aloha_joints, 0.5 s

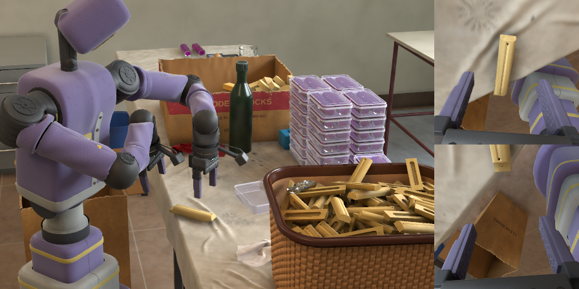R joints 65 -21 -96 101 -125 88 -64, 139 196 820, -1 25 -97, 7 -96 -25, 68. L joints 42 71 -49 129 70 -90 -124, 278 228 819, 0 0 -100, 7 -100 0, 68. Torso joints 295. Camera 1179 -1156 1632, -49 78 -39, 85 53 1
[0.729, 1.244, -0.854, 2.252, 1.223, -1.579, -2.168, 1.00, 1.141, -0.372, -1.667, 1.764, -2.181, 1.542, -1.110, 1.00, 0.295]

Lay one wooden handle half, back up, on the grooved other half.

[0.740, 1.239, -0.848, 2.249, 1.234, -1.593, -2.170, 1.00, 1.146, -0.376, -1.660, 1.772, -2.172, 1.554, -1.103, 1.00, 0.295]
